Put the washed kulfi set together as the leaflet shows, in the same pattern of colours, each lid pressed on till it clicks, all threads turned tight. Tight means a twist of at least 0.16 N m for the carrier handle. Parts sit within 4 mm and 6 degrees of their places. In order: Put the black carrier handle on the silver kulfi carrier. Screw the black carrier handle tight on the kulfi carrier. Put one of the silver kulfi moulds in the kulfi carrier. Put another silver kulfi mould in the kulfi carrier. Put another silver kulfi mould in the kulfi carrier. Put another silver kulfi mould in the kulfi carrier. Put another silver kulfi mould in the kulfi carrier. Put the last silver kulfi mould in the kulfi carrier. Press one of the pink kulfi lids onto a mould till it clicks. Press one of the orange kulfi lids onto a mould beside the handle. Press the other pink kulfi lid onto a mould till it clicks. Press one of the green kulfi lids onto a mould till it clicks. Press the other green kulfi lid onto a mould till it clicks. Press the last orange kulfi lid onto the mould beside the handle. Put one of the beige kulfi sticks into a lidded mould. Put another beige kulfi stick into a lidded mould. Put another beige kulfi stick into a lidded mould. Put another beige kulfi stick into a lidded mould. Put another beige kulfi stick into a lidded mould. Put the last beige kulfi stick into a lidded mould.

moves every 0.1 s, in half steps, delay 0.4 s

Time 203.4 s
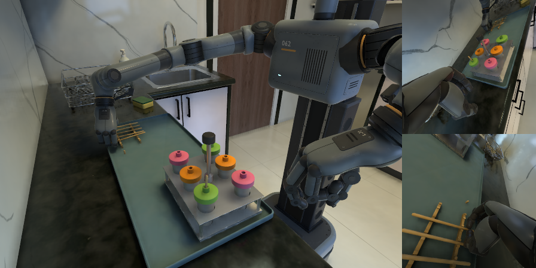C529 R419607425489598519519520404000t517537607i524552608m506544572r487541563e488540488 L546571319500600501599500490030t516477624i526430624m506430624r487460566e651506347

R535440477490498515500t500503499m500500497r500501498
R555440467485496521500
R571442457482496524500
R581438448481496526500
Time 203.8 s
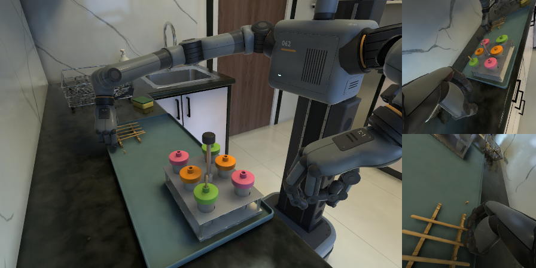C529 R419605424488598518519520404000t517538607i524552609m506544568r487541560e487539490 L546571319500600501599500490030t516477624i526430624m506430624r487460566e651506347

R589436441479496529500
R592436438476494532500
R594438437476494532500
R594440437477494529500
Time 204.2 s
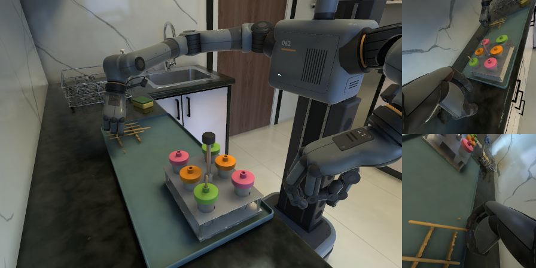C529 R429592417473596509518514403000t517538607i524552609m506544565r487542558e486533507 L546571319500600501599500490030t516477624i526430624m506430624r487460566e651506347

R594444435478494531500
R593444434476494532500e497528476
R591444434476496532500e496534464
R591446434478496533500e496542449
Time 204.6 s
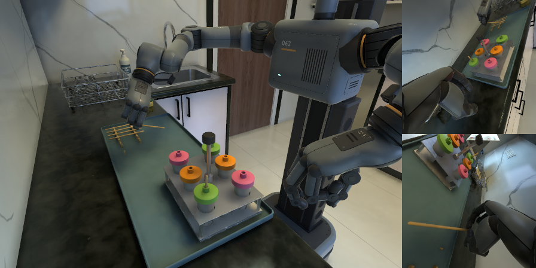C529 R447577403451587492519502402000t517538607i524552609m506544565r487542558e488530516 L546571319500600501599500490030t516477624i526430624m506430624r487460566e651506347

R593450432478496533500e498546434
R593448432476496534500e501538425
R593452432476496534500
R593456432476496534500
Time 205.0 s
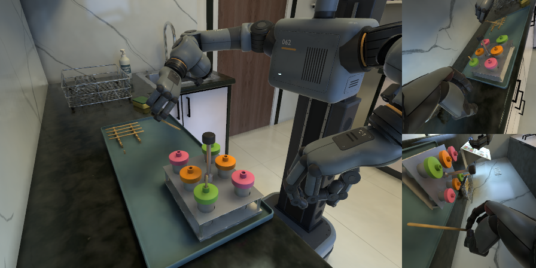C529 R467564388433570477524490403000t517539607i524552609m506544565r487542558e487535512 L546571319500600501599500490030t516477624i526430624m506430624r487460566e651505347

R594460429476496534500
R596466429478496533500e526520403
R598474428478496533500e534514401
R596490429478496533500e541514405
